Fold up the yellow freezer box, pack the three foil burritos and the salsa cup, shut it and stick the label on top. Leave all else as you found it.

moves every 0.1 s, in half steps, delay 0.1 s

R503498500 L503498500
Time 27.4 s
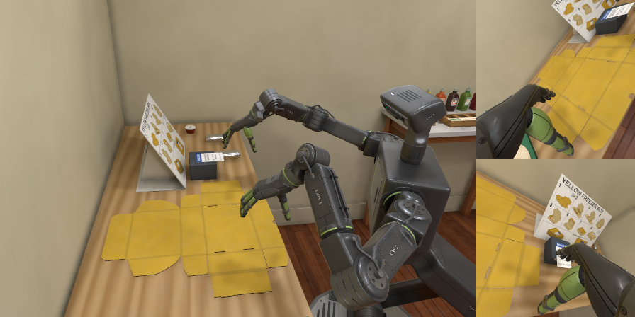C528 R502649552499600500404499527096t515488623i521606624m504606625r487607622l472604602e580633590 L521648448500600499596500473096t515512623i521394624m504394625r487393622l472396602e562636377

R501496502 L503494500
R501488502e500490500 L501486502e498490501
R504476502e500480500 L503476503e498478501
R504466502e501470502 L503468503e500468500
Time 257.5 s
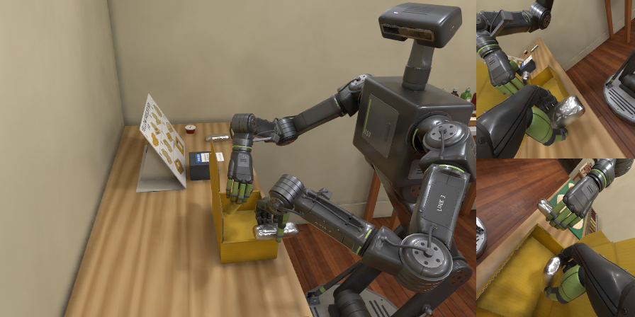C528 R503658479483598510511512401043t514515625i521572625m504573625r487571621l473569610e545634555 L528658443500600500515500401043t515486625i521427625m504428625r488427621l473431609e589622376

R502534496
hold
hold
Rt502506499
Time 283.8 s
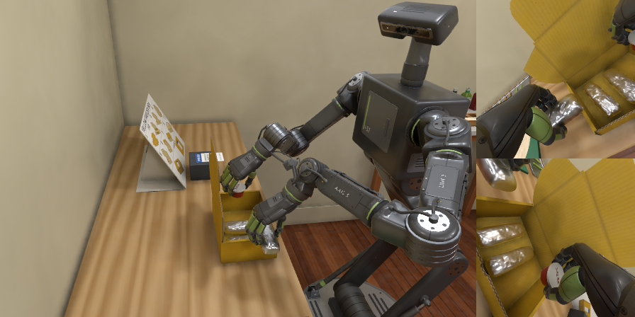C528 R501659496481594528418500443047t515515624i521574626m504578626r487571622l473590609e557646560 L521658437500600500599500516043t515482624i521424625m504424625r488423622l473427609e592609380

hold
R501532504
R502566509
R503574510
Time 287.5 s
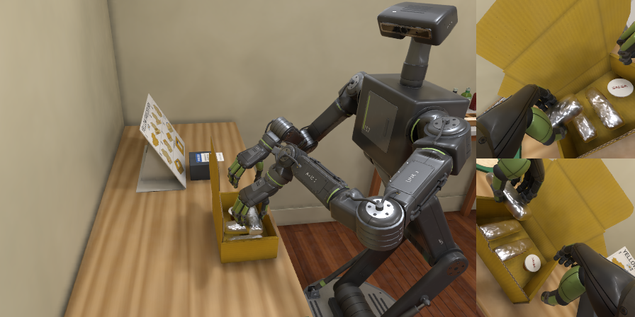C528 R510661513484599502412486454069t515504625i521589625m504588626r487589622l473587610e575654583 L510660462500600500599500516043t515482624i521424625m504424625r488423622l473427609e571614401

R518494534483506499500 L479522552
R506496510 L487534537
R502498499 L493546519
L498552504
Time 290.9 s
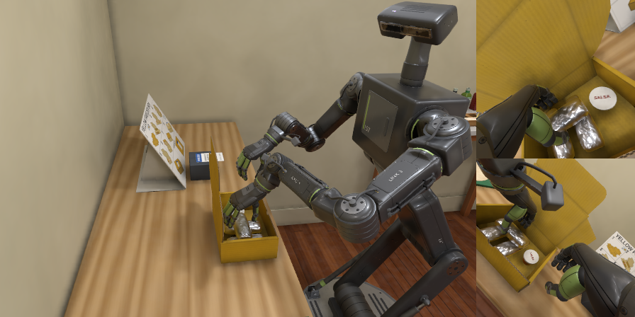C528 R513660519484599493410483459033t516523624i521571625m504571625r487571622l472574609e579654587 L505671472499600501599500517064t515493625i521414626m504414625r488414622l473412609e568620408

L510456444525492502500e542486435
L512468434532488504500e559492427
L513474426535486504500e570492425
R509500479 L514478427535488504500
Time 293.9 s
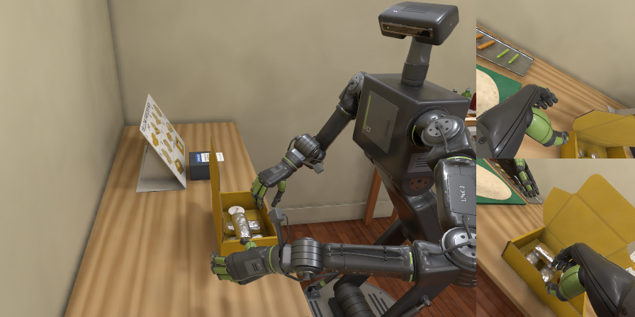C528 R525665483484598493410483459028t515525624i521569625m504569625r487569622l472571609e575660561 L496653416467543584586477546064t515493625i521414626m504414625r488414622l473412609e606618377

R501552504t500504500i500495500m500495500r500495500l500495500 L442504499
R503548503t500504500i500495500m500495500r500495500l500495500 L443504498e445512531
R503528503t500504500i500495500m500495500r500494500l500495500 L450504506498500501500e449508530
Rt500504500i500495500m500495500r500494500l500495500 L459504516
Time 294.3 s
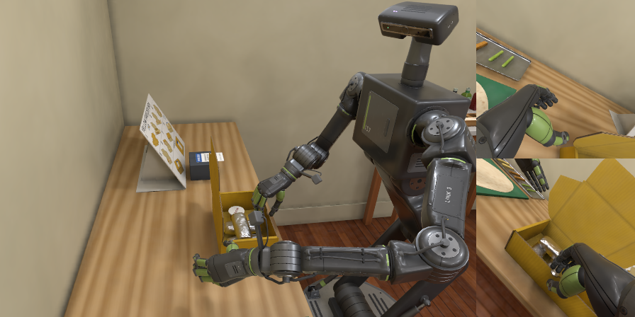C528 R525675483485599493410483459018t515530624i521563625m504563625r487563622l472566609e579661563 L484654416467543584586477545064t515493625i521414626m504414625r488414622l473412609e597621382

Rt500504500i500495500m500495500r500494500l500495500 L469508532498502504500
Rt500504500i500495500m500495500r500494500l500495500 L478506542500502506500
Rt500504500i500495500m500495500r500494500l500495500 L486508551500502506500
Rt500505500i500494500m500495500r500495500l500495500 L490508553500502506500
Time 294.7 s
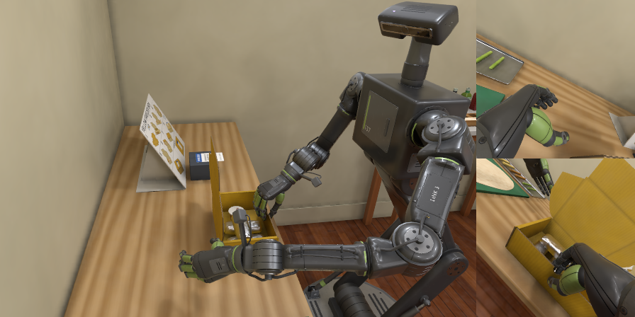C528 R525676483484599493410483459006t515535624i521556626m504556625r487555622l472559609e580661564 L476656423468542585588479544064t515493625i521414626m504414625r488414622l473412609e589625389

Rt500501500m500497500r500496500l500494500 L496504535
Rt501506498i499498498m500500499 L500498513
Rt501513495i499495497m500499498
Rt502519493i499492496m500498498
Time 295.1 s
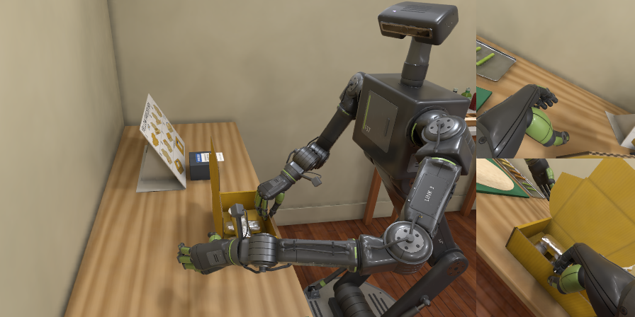C528 R525676483484599493410483459002t515536625i521553625m504553625r487550622l472552609e580661564 L475657429467542585588481543064t515493625i521414626m504414625r488414622l473412609e588626390

hold
R501498502t501517493i499489495m500497499r500499500l500499500
R501502502t501517493i499487495
R501506502t501518493m500496499
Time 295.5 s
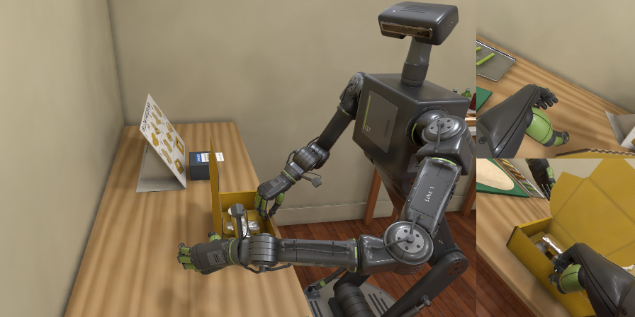C528 R525677483484599493410483460000t516540623i521554625m504551624r487550622l472551609e580662564 L475657429467542585588481543064t515493625i521414626m504414625r488414622l473412609e588626390

R501510502
R501514502
hold
hold
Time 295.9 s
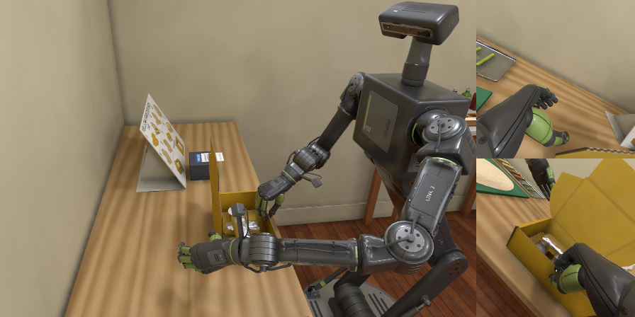C528 R525677483484598492410482460000t515540624i521554625m504551624r487549622l472551609e580662564 L475657429467542585588481543064t515493625i521414626m504414625r488414622l473412609e588626390

hold
hold
L500498503
L500498503
hold
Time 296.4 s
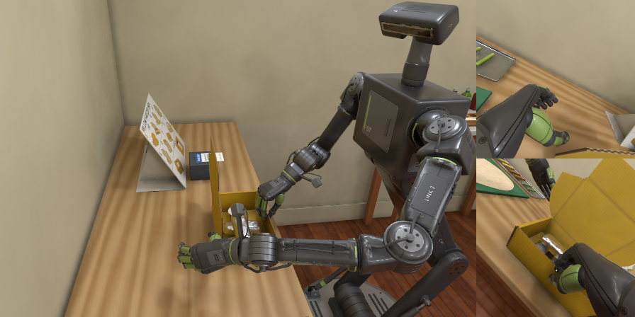C528 R525677483484598492410482460000t515540623i521554625m504551624r487549622l472551609e580662564 L475657429467542585588481543064t515493625i521414626m504414625r488414622l473412609e588626391

hold
L524498501500504503500
L545498501501506504500
Rt501517493m501497498 L552500503504506507500
L550502510503510510500
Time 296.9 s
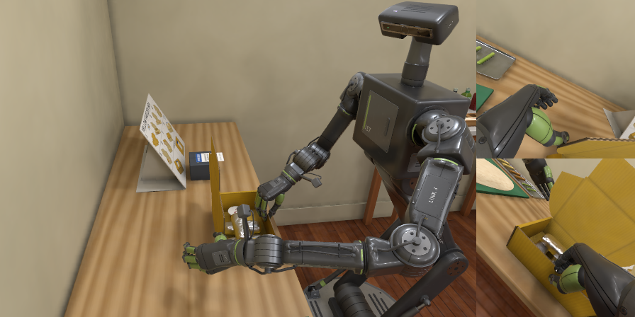C528 R525677483484598492410482460000t515540623i521554625m504551624r487549622l472551609e580662564 L480657429469541586589483541064t515492625i521414626m504414625r488414622l473412609e592626388

L544504521503516510500t500501499
L537502529503520510500
L528502534505524512500t499503499
L518500537506528510500t499506500e491526523
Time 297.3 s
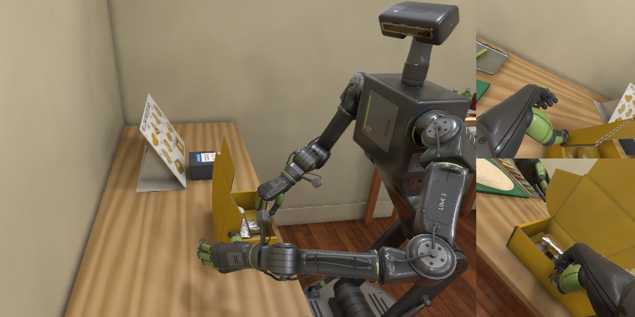C528 R525677483484598492410482460000t515540623i521554625m504551624r487549622l472551609e580662564 L490658434477536590595490529058t516487624i521414626m504414625r488414622l473412609e600634389

L508498543505530509500t499508500
L502494548504532507500t499510500
L498492554504530505500t500510500
Rt500516494m500496498 L497492552503526503500t501509500
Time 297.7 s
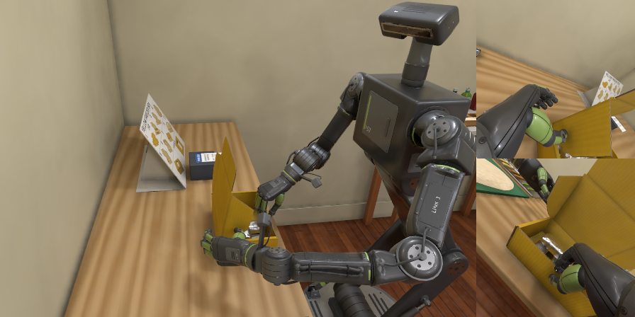C528 R525677483484598492410482460000t515540623i521554625m504551624r487549622l472551609e580662564 L492657442496531595600496506062t514491624i521414626m504414625r488414622l473412609e593637395

L497496534501514502500
L499496514t502502500
L501498504500500500500t502500500
Lt502498500
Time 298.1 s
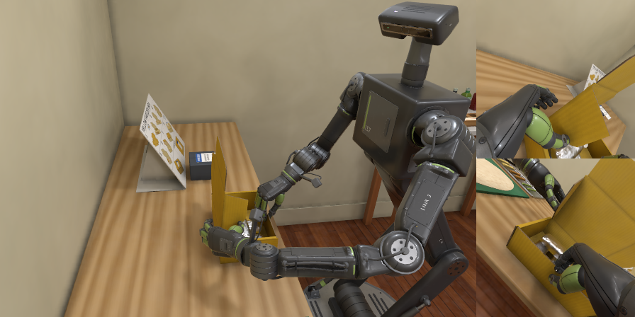C528 R525677483484598492410482460000t515540623i521554625m504551624r487549622l472551609e580662564 L492657448504530595600497497069t514498624i521414626m504414625r488414622l473412609e589637398

hold
Lt501494501i500504500m500505500r500505500l500503500
L501498510t500493501
L499496517500498500500i500504500m500505500r500505500l499503499
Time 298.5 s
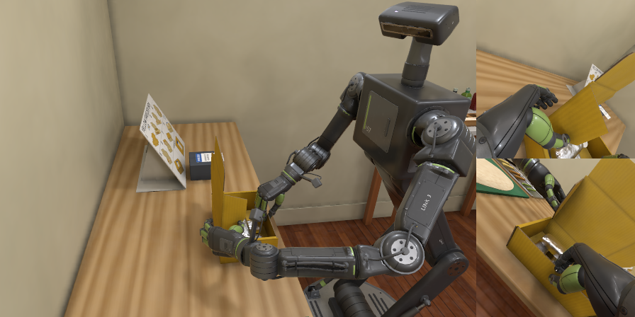C528 R525677483484598492410482460000t515540623i521554625m504551624r487549622l472551609e580662564 L492657448504530595600497497064t515495624i521416626m504416625r488416622l473414610e589637398

L498496520500496500500t500495500i500505500m500505500r500505500l499503500
L499496517m500505500r500505500l500504500
L499498517500496500500t500502500i500505500m500505500r500505500l500505500
L497498518i500505500m500505500r500505500
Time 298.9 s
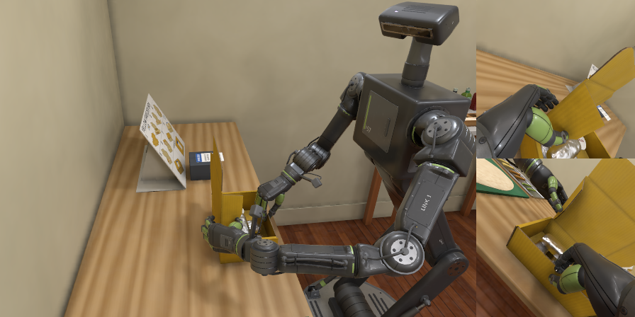C528 R525677483484598492410482460000t515540623i521554625m504551624r487549622l472551609e580662564 L492656451502530595600497498054t514490624i521421626m504423625r488422622l473418609e590638398

L499498517500498500500i500506500m500505500r500505500l500504500
L497496515498496501500t501500500i500506500m500505500r500506500l500505500
Rm500495497 L496498514i500506500m500505500r500506500l500505500
L495498512i500506500m500505500r500506500l500504500
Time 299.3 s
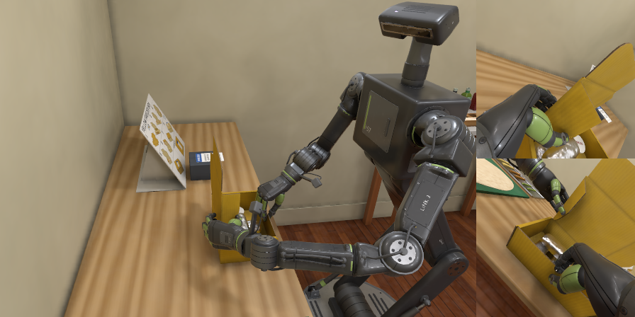C528 R525677483484598492410482460000t515540623i521554625m504551624r487549622l472551609e580662564 L491656454501530595600497500051t514494624i521427626m504428625r488428622l473423609e590638399

L495498512500498500500i500506500m500505500r500506500l500505500
L495498510500496500500i500506500m500505500r500506500l500505500
L496498508i500506500m500505500r500506500l500505500
L496498508i500506500m500505500r500506500l500505500
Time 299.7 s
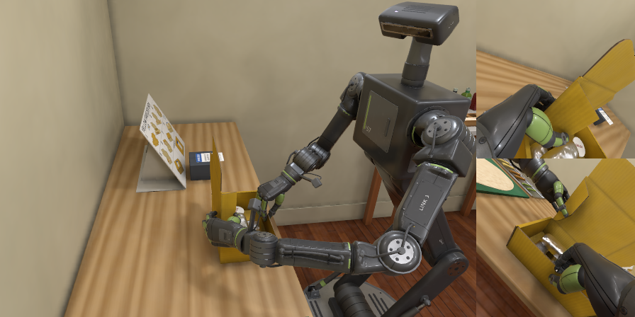C528 R525677483484598492410482460000t515540623i521554625m503550623r487549622l472551609e580662564 L489656456499530595600497502044t514494624i521436626m504435625r488437622l473430609e589638400

L495498507i500506500m500505500r500506500l500505500
L495498507i500507500m500505500r500506500l500505500
L495498507t501499500i500507500m500506500r500500499l500505500
L496498508i500501499m500506500l500505500
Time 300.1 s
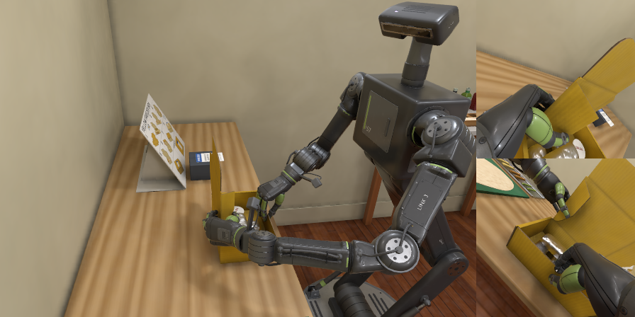C528 R525677483484598492410482460000t515540623i521554625m503550623r487549622l472551609e580662564 L488656457498530595600497503038t514495624i521443626m504442626r488443622l473437609e588638401

Rt499515494 L496498508m500506500l500505500
L496498508t501491500i500505498m500501499l500510500
L497498505t502482499i500510498m500502498l500509500
L495496504t502475497i499513496m500503497r500501500
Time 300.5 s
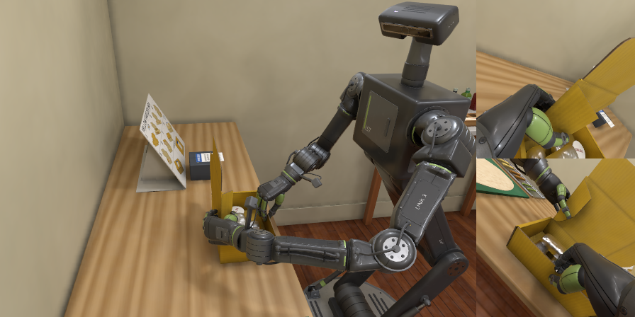C528 R525677483484598492410482460000t515539623i521554625m503550623r487549622l472551609e580662564 L487656458499530595600497502034t514494624i521445625m504446626r488441621l472443610e587638401

Lt502477497i499512496m500504498
L501498502t501481497i499513495m500508499r500502500l500502500
Lt500489498i498515494m500508499
Lt500488497i497515493m501508498
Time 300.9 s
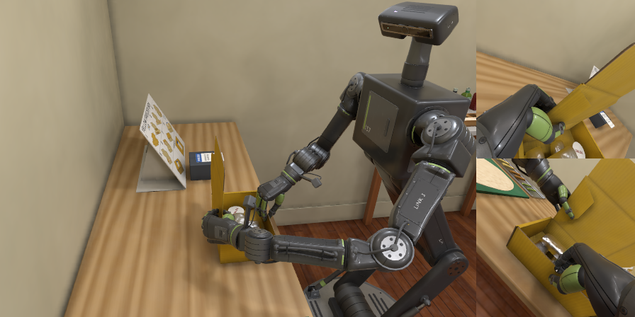C528 R525677483484598492410482460000t515539623i521554625m503550623r487549622l472551609e580662564 L487656458498530595600497503006t516474623i522453624m504451624r488443621l472450609e587638402

Lt500485496i496513494m501508498r500502499
Lt500482495m501506498
Rt499508498i500494498m501497499 L504498499t500491499i498506498m500503499r500501500
Rt500499500i500499500m500499500 L509498498t501500500i500499500m500499499r500499501
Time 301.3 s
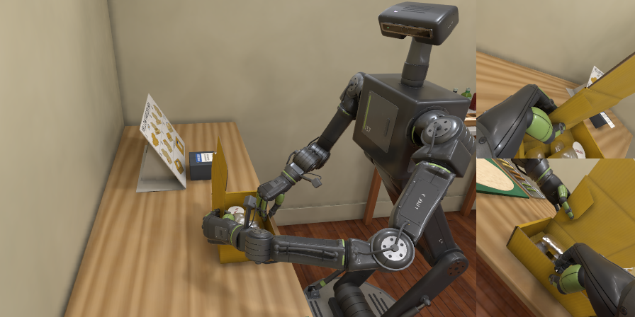C528 R525677483484598492410482460000t515539623i521554625m503550623r487549622l472551609e580662564 L487656458498530595600497503005t515475624i522456624m504454625r488444620l473451609e587638402

Rt500498500i500502500m500502500r500502500l500502500 L513498497t500502500i501498500m500497499r500496501l500498500
Rt500496500i500504500m499504500r500505500l500505500 L516498494t500504499i501496500m500495500r500494500l500495500
Rt500491500i500513500m499512500r500516500l500514500 L515498493t500509499i503482500m499481502r500489500l500485500
Rt500476500i500523500m500524502r499527500l500525500 L515496493500502500500t500514500i501469500m500480501r500485500l499479500
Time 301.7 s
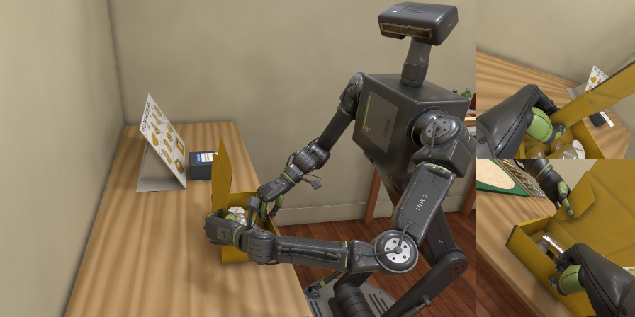C528 R525679483484599493410483459005t515535624i521557625m503553623r487553622l472554609e581662564 L489656457498530595600497503014t515480624i522453625m504449625r488440621l473447609e589638400

Rt500471500i500526500m501526502r500530500l499525501 L513496491t501512500i500468496m500486500r500490500
Rt500481500l498521500 L512498490500502500500t501508500i498480498m500490499r500493500l500490500
Rm501512500r501510499l501512499 L511498488i498497501l501493500
Rt500499500l502506499 L508498485500504500500i499505502e502492493
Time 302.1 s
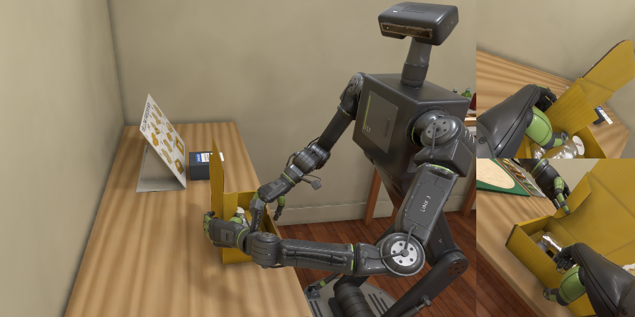C528 R525679483484599493410483459057t515509624i521583626m504579625r487583622l471582610e581662564 L491656454500530595600497502053t515493624i523420623m504430625r488427621l472428610e591638398

L509498482t500498501i499506502
L509498479500504500500t500497501
L507500481500504500500t500496501
L504498480500504500500t500495500
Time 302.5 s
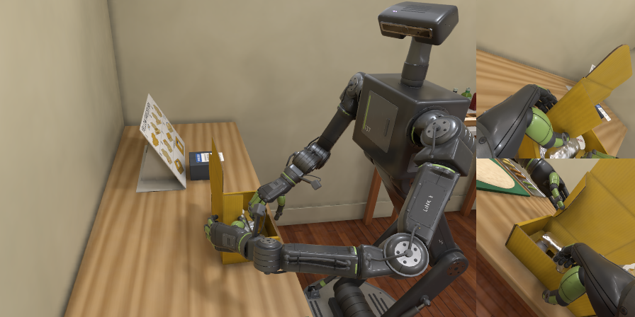C528 R525679483484599493410483459063t515508624i521585626m504585625r488586621l473588609e581662564 L493656450503530595600497498052t515493624i521426625m504427625r488426621l473424610e592637397

L504496480
L504496483
L502498487498496501500
L501498486t500499500
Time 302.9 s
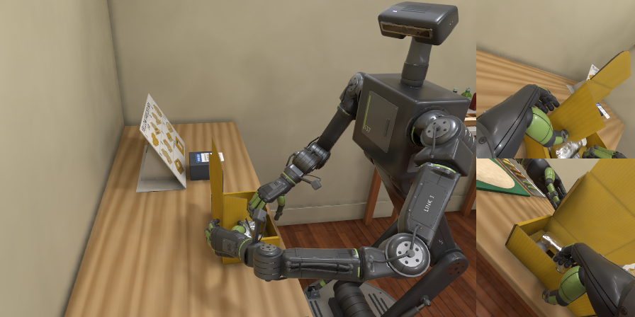C528 R525679483484599493410483459063t515508624i521585626m504585625r488586621l473588609e581662564 L494656445503530595600497497048t515489624i521426625m504426625r488426621l473423610e592637396

R501478504 L502498477497488497500t500496500
R498440507497500500500 L504496465496476493500t500493500
R495424515493504498500 L511492457495470488500t499492500
R489434527488506495500e478488508 L515486456494468487500
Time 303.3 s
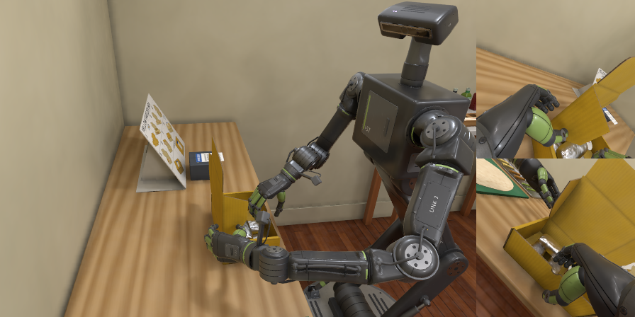C528 R525671484484598491410482460063t515508624i521585626m504585625r488586621l473588609e578661563 L494656439492532594599493511043t515484624i521426625m504426625r488426621l473423610e599634390

R484452543481510490500 L516486457493468485500
R475468558477512488500 L518484459493470482500t500499500
R473480565473514486500 L521484466491474484500
R473484565470514486500 L526486478488480489500e520432462
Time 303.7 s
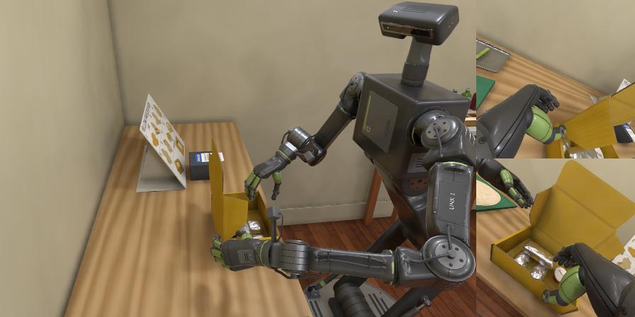C528 R521662491490597480407484468063t515508624i521585626m504585625r488586621l473588609e577660568 L496654429476539589593483532039t515480624i521426625m504426625r488426621l473423610e605625381

R473484565471514488500 L531490497484490493500e515444471
R473484565471516488500 L538494517476500497500
R473484565473516486500 L544500533472508501500
R473484565473516486500 L548502541469514503500
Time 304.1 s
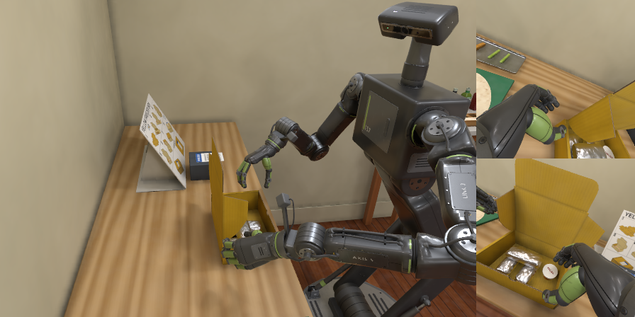C528 R514658506497590457402489484063t515508624i521585626m504585625r488586621l473588609e583659580 L504653428472554579589485542039t515480624i521426625m504426625r488426621l473423610e611613374

R472486563470514486500 L549502545467516504500
R468486561470514486500 L547502546467516504500
R461488556473516486500 L547504546467516504500
R453492550471516488500 L549504545467516504500
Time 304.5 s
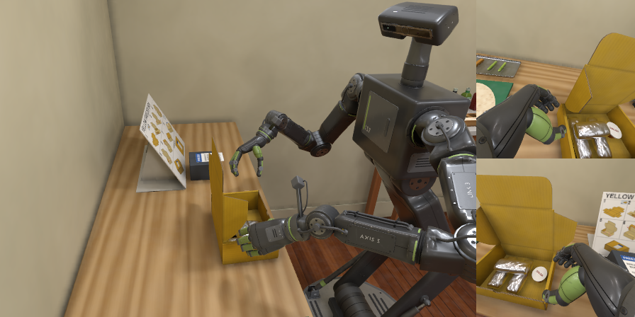C528 R507655519501579438400498496063t515508624i521585626m504585625r488586621l473588609e586658586 L514655437478572566594497534039t515480624i521426625m504426625r488426621l473423610e613613373

R443496544471514488500 L546504548466516503500
R436496539473514486500 L537504553467516504500
R432496537473516486500 L529506562467516504500
R433500536471516488500 L520510570467516504500e445526528
